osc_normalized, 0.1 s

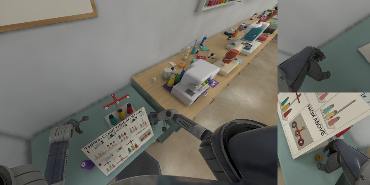R 378 -166 41, 0 0 -100, 44 90 0, 26, tips 15 18 124, 15 76 125, 6 43 74, -10 40 66, -21 39 60. L 369 350 188, 0 0 -100, -82 -57 0, 50, tips 15 -15 124, 21 -79 126, 4 -79 125, -12 -80 122, -27 -82 109. Base. Camera 107 -13 823, 61 -10 -78, -16 -99 0

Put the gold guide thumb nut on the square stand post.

[-0.005, 0.006, -0.023, 0.000, 0.000, 0.000, 0.48, -0.001, 0.006, 0.000, 0.000, -0.006, 0.000, 0.000, 0.000, 0.000, 0.000, 0.000, 0.000, 0.000, 0.000, 0.000, 0.000, 0.000, 0.000, 0.000, 0.000, 0.000, -0.04, 0.000, 0.000, 0.000, 0.000, 0.000, 0.000, 0.000, 0.000, 0.000, 0.000, 0.000, 0.000, 0.000, 0.000, 0.000, 0.000, 0.000, 0.000]
